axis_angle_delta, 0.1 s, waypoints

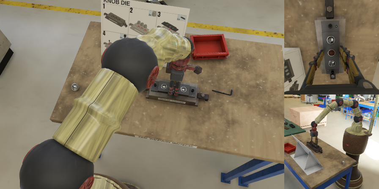R 627 -254 63, 0 1 -100, -100 7 0, 55. Base. Camera 89 -196 968, 47 8 -88, 13 -99 -2

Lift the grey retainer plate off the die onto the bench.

position: 0.0 0.0 1.0; rotation: -0.47 -0.86 -0.19 0.7; gripper: 4.6
base: 0.0 0.0 0.0
